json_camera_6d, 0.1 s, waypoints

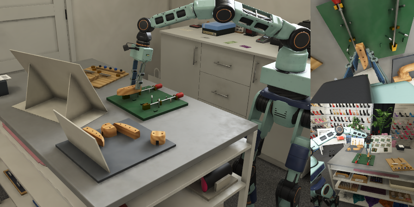R -94 -95 1581, -19 94 28, 64 34 -69, 30. Base. Camera 638, 1 -92 -40
{"arm": {"position": [-0.094, -0.095, 1.581], "rotation": [0.748, -0.045, 0.662, 0.635, 0.337, -0.695], "gripper": 0.030}, "base": [0.000, 0.000, 0.000]}

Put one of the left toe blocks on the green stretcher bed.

{"arm": {"position": [-0.096, -0.094, 1.582], "rotation": [0.752, -0.052, 0.658, 0.632, 0.342, -0.696], "gripper": 0.021}, "base": [0.000, 0.000, 0.000]}
